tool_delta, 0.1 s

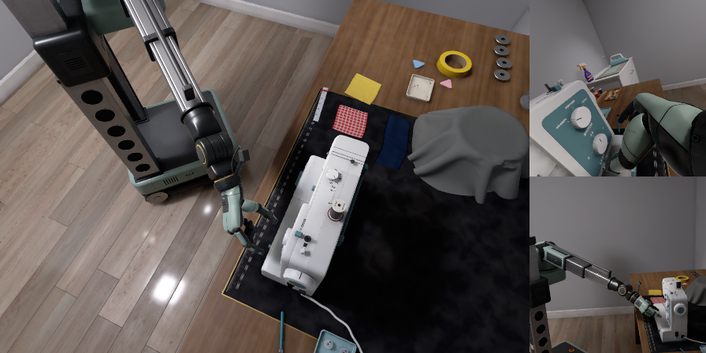R -16 735 240, 75 58 -33, -40 0 -92, 44, tips 15 7 124, 15 87 126, 6 43 74, -10 40 66. Camera 899, -2 88 47, 100 3 0

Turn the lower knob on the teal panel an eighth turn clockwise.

R498500526500500500494t500504500i500496500m500500500r500500500
